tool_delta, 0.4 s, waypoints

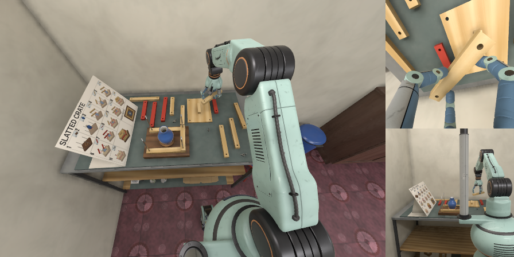R 121 589 611, 8 99 6, -68 1 73, 60, tips 0 -12 145, 46 28 147, -42 25 147. Base. Camera 737, 0 84 54, 100 0 0

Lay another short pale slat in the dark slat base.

R598514450507501573485t500505497i500497500m501495500 B500500500
